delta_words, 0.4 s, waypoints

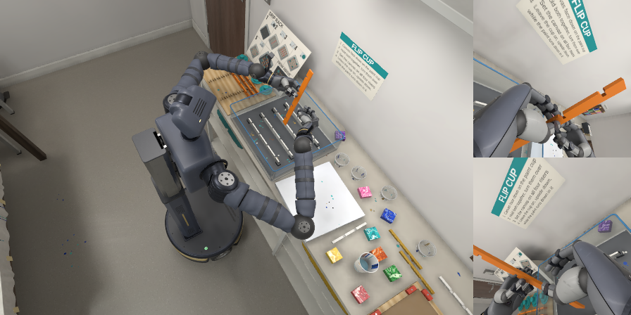R 291 992 814, -34 10 94, 90 33 29, 18, tips 15 30 124, 23 63 126, 6 63 126, -10 40 66, -21 39 60. L 272 970 885, 44 -2 -90, -85 -33 -42, 2, tips 14 -38 124, 23 -54 126, 7 -55 125, -10 -43 56, -22 -42 51. Base. Camera 1274, 0 87 50, 100 0 0

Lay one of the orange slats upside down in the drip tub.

R left 1 tipaway 0 open 1t500500500i500500500m500500500r500500500l500500500 L right 5 up 1 near 7 tipnear 2 ccw 1 close 2t502490497i500505498m500504498r500500500l501502501 B500500500
